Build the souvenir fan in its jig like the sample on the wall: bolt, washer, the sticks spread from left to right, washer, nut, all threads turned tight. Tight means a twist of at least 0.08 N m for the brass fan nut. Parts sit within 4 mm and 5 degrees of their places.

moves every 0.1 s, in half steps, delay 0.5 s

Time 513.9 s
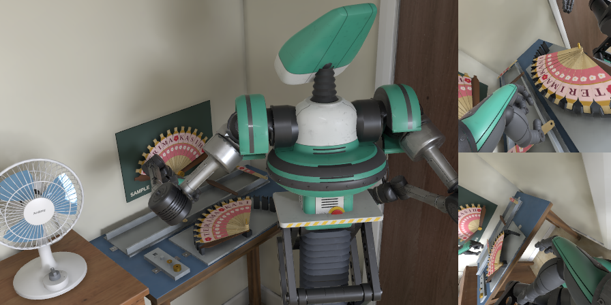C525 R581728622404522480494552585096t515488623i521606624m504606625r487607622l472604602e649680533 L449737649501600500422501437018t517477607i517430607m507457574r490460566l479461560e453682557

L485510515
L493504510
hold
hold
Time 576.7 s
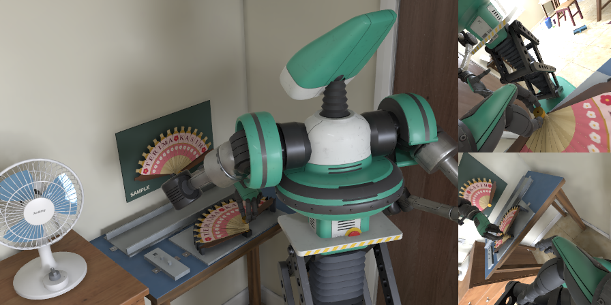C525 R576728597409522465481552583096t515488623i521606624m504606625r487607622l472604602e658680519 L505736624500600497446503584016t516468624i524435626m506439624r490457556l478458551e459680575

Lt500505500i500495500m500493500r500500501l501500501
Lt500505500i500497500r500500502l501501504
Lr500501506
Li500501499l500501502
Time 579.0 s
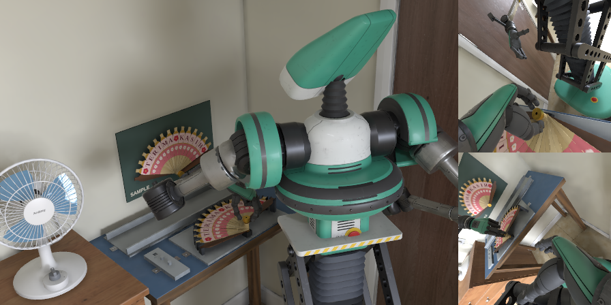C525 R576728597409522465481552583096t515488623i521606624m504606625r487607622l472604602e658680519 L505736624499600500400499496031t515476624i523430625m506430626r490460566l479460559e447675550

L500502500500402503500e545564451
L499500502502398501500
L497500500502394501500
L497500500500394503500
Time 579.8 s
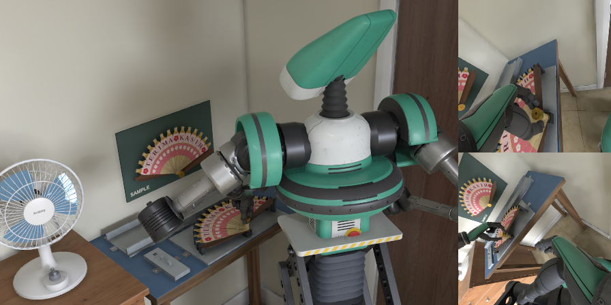C525 R576728597409522465481552583096t515488623i521606624m504606625r487607622l472604602e658680519 L505736624500600500490500401031t515476624i523430625m506430626r490460566l479460559e456686528

L503500500498398503500t500499500m500502499
L504500498499430502500t500496500i501504500m500506499e590528541
L504500498499470502500m500505500
Lt500496500i500504500m500504500
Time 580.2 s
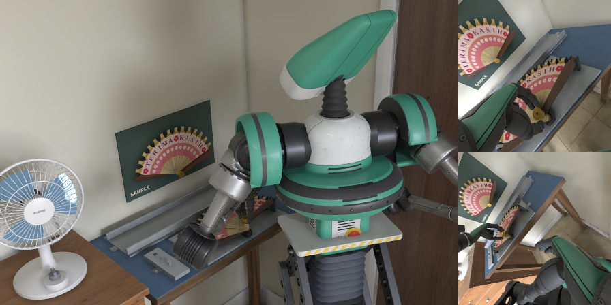C525 R576728597409522465481552583096t515488623i521606624m504606625r487607622l472604602e658680519 L504736624501600501568500426031t515476624i523430625m506430626r490460566l479460559e480704531

Lt500496500i500504500m500504500
L500502500500502500500i500504500m500505500
Lt499501500i500499500
Lt500495499i499501500m500501500
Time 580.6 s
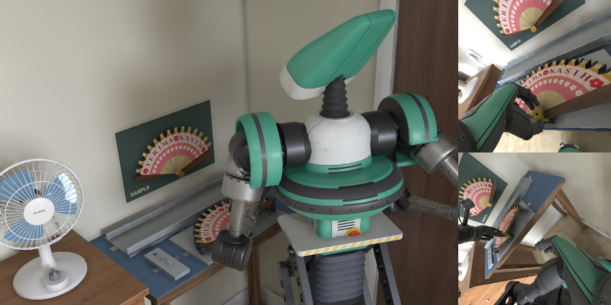C525 R576728597409522465481552583096t515488623i521606624m504606625r487607622l472604602e658680519 L504736624500600501594500467024t515473624i524433625m506435625r490460566l479460559e497710538

Lt501488497i499504499m500502498r500499498l500500498
Lm500503498r500500497
Li499505498r500500497l501500497
Lt500490497i499506498m499505498r500500497
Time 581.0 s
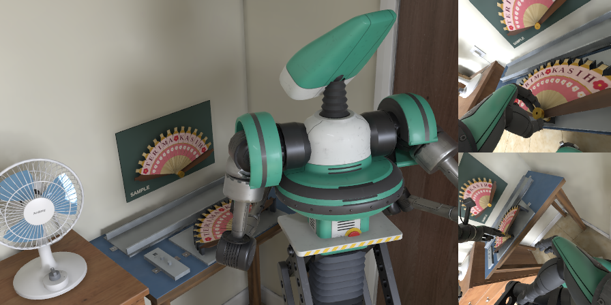C525 R576728597409522465481552583096t515488623i521606624m504606625r487607622l472604602e658680519 L504736624500600501594501467020t515472625i524436625m506438626r490460566l479460559e497710538

L500500500500516500500r500500497l501500498
L499502502500556500500m500504498r500500497l500500498
L499502502500592500500r500500497l500500498
L497500500500606500500t501488496i499507498m500504498l500500498e381448449
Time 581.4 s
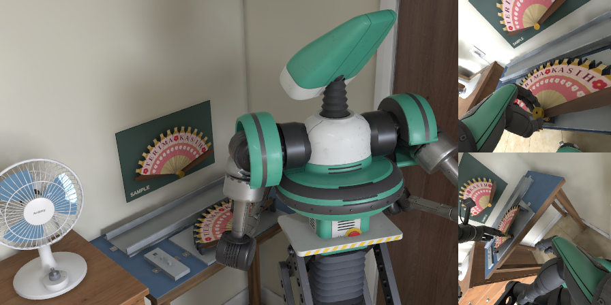C525 R576728597409522465481552583096t515488623i521606624m504606625r487607622l472604602e658680519 L504736624500600501594501467018t516470624i524435625m507438625r490460564l479460557e497710538

L500500500500610497500t501486496i499508498m500505498r500499497l500499498
L499502502500610497500t501485496m500506498l500499498
L502500501501610498500i499509498
L502500501501608498500r499499499l500499499
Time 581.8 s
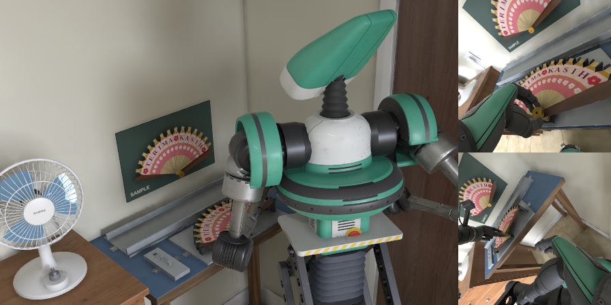C525 R576728597409522465481552583096t515488623i521606624m504606625r487607622l472604602e658680519 L504736624499600500577501436018t515470624i524435625m506439624r490460560l479460554e487707532

L502500501500606497500
L500500500500604497500
L500500500501600496500r500498499
L499502502500596497500
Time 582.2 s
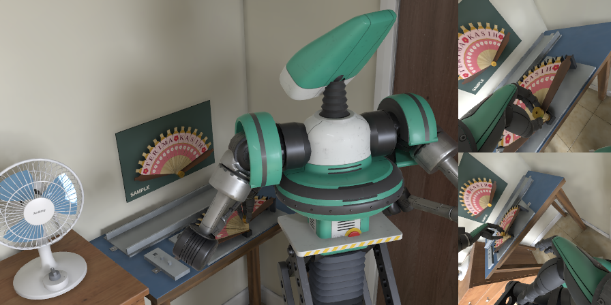C525 R576728597409522465481552583096t515488623i521606624m504606625r487607622l472604602e658680519 L504736624499600500520500402017t515469624i524436625m506439624r491459557l479459552e462691527

L499502502500596497500
L502500501500600497500
L503500500500606497500
L503500500500608497500
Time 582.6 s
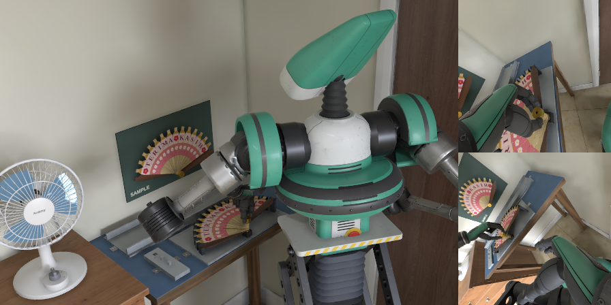C525 R576728597409522465481552583096t515488623i521606624m504606625r487607622l472604602e658680519 L505736624498600500447499415017t515469624i524436625m506439625r490458556l478458551e446673535

L503500500500610497500
L502500501500610500500
L502500501500610500500
L500500500500610500500
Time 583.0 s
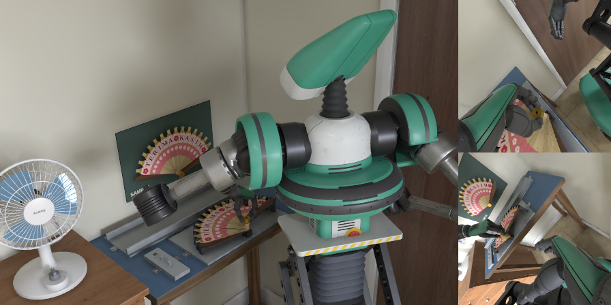C525 R576728597409522465481552583096t515488623i521606624m504606625r487607622l472604602e658680519 L505736624499600500405499468017t515469624i524436625m506439625r490457556l478458551e447676547

L500500500500594500500
L500500500499556502500
Lt501491498i499506499m500503499e505492519
L500500500499504502500t500498500i500501500m500501500
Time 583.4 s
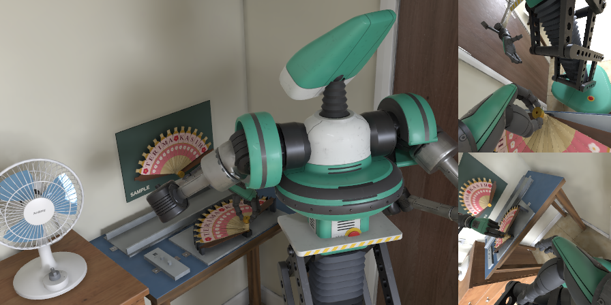C525 R576728597409522465481552583096t515488623i521606624m504606625r487607622l472604602e658680519 L505736624500600501415499553017t515469624i524436625m506439625r490457556l478458551e455681564

Lt500501500i500499500m500499500
L500502500500498500500t500501500i500498500m500498500
L500502500502482501500t500501500i500498500m500498500
L501502498502442501500t500502500i500497500m500497500
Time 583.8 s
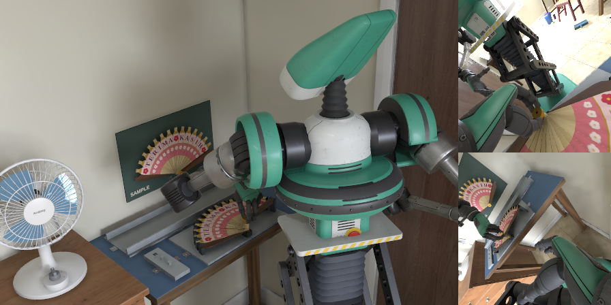C525 R576728597409522465481552583096t515488623i521606624m504606625r487607622l472604602e658680519 L505736624500600500446500584017t515469624i524436626m506439625r490457556l478458551e459681573

L501500498500410500500t500504500i500497500m500495500r500502502l500501502
L498500499500394500500t500504500m500495500r500501504l501503503
L497500500500392500500r500503505l501502505
L497500500500392500500i499500499r500501506l500501503e459470413
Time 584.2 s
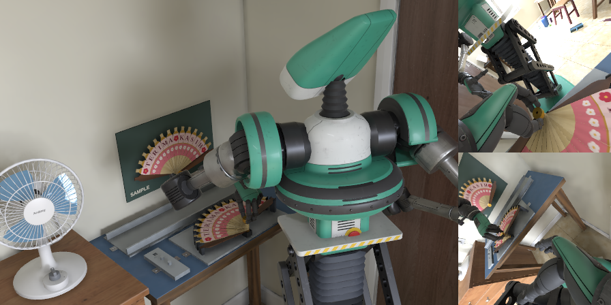C525 R576728597409522465481552583096t515488623i521606624m504606625r487607622l472604602e658680519 L505736624500600500445500583021t515471624i524434626m506437625r490457556l478458551e459681573

L499500502503392500500l500500502
L499500502503392500500r500499503l500500502
L498500499501394498500r500500502l501501502
L500500500501396498500r500500502l501500502e491478440
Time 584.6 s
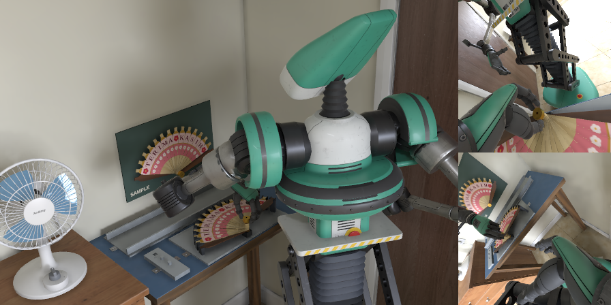C525 R576728597409522465481552583096t515488623i521606624m504606625r487607622l472604602e658680519 L505736624499600500404499526030t515475624i524430626m506431625r490459560l479461554e452680558

L503500500503400500500e521528430
L503502500502398501500l500500501e553570425
L498502499499394502500l500500501
L496498502500390503500e594598446
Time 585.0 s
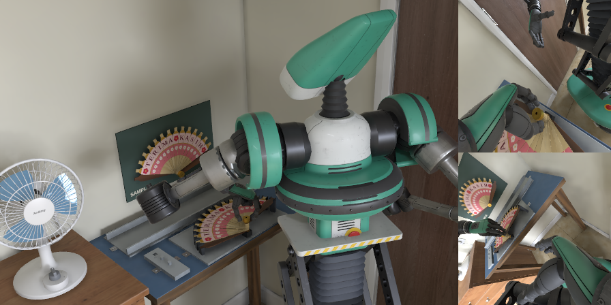C525 R576728597409522465481552583096t515488623i521606624m504606625r487607622l472604602e658680519 L505736624499600500412499453030t515476624i523431625m506431625r490459564l479461558e444671543

L496500502502390504500
L497500500500390503500
L500500500500392503500
L501500498500392503500
